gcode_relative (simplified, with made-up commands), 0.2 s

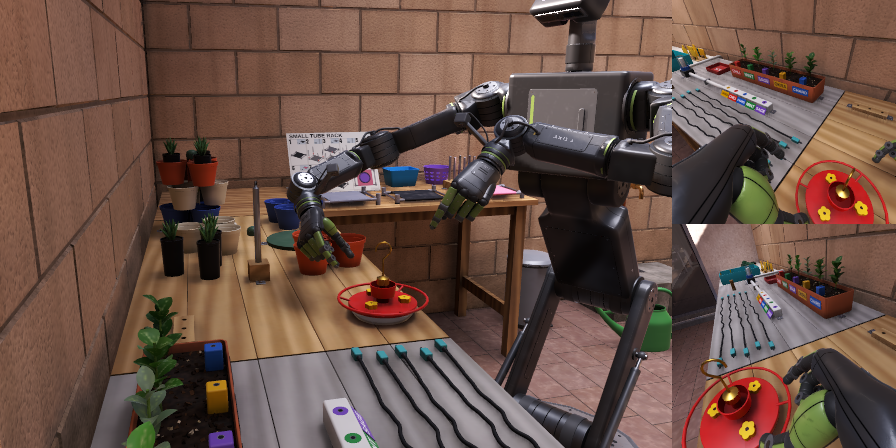R 578 -242 110, -26 66 -71, 93 38 1, 43, tips 15 7 125, 15 86 125, 6 44 73, -10 41 63, -22 39 57. L 503 -40 219, 21 -49 -85, -92 -39 0, 47, tips 15 -4 124, 15 -89 126, 6 -44 74, -10 -40 66, -21 -39 59. Base. Camera 1415 611 469, -67 -70 -23, -72 69 0

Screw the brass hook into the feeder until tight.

T1 G91 G1 X-2.3 Y-18.4 Z12.3 A0.0 B0.0 C0.0 S41.2
T1 M100 (index) 0.0 -0.9 0.0
T2 G91 G1 X-0.6 Y0.3 Z0.4 A0.0 B0.0 C0.0 S47.2
